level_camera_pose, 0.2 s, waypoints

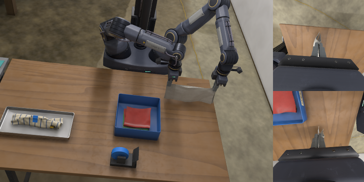R 317 1105 1115, 0 100 0, 3 0 100, 3. L 575 1106 1108, -1 100 -1, -3 -1 -100, 3. Base. Camera 1248, 9 73 68, 99 -12 0
R579776529500600500503500600003 L644777527499600499497499400003 B500500500

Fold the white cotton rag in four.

R579776529500600500503500600004 L644776527500600500496500400004
